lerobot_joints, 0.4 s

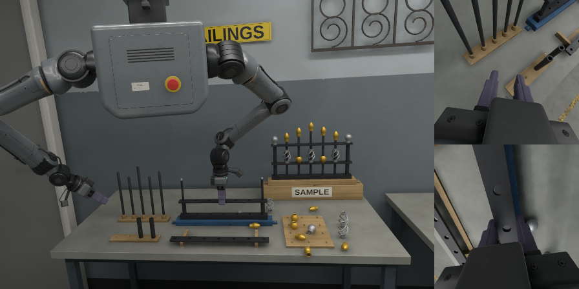R joints 49 46 -104 104 -50 -35 62, 278 -224 871, -1 1 -100, 97 -25 -1, 32. L joints -17 73 -42 107 -12 10 28, 276 288 937, 32 -64 -70, -89 -45 0, 29. Torso joints 638. Base. Camera -1088 -66 1468, 97 -11 -24, -12 -99 -6
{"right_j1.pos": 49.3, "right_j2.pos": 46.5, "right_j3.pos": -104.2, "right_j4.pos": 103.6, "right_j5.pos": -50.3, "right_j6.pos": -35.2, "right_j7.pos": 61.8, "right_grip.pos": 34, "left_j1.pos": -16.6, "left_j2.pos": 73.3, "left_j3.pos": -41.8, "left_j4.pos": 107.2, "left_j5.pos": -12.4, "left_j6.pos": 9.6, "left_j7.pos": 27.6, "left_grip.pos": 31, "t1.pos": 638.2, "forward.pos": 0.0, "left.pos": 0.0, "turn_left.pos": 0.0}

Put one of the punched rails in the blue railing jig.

{"right_j1.pos": 49.3, "right_j2.pos": 46.5, "right_j3.pos": -104.1, "right_j4.pos": 103.5, "right_j5.pos": -50.3, "right_j6.pos": -35.2, "right_j7.pos": 61.7, "right_grip.pos": 45, "left_j1.pos": -16.6, "left_j2.pos": 73.3, "left_j3.pos": -41.8, "left_j4.pos": 107.2, "left_j5.pos": -12.4, "left_j6.pos": 9.6, "left_j7.pos": 27.6, "left_grip.pos": 31, "t1.pos": 638.4, "forward.pos": -0.1, "left.pos": 0.1, "turn_left.pos": 0.0}
